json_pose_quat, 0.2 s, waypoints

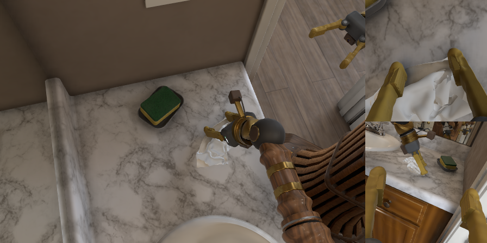R 351 -9 141, 45 89 -8, 89 -45 -1, 100. L 503 272 20, 54 -24 -81, -38 -93 2, 58. Camera 422 655 841, 19 -38 -91, -86 -50 3
{"right": {"position": [0.351, -0.009, 0.141], "rotation": [0.360, -0.625, -0.383, -0.577], "gripper": 0.100}, "left": {"position": [0.503, 0.272, 0.020], "rotation": [0.068, 0.933, -0.181, 0.304], "gripper": 0.058}}

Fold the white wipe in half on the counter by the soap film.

{"left": {"position": [0.501, 0.269, 0.016], "rotation": [0.074, 0.933, -0.186, 0.298], "gripper": 0.057}}
